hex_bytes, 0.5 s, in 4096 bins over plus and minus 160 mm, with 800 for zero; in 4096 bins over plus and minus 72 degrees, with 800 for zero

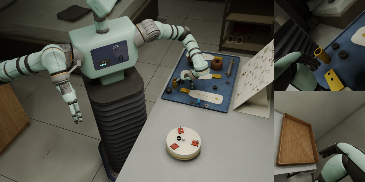R -282 656 637, 0 100 0, 37 0 -93, 81, tips 13 -10 103, 18 89 104, 3 90 105. L 198 1076 1197, 5 99 8, 91 -2 -41, 67, tips 13 -1 105, 17 -81 106, 3 -79 105. Base. Camera 1938, -6 67 74, 100 10 0

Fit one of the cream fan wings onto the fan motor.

80080580480080080000080080080080080080080080080081F7E588C7FF80182D24580080080080080D7FB800800800800800800
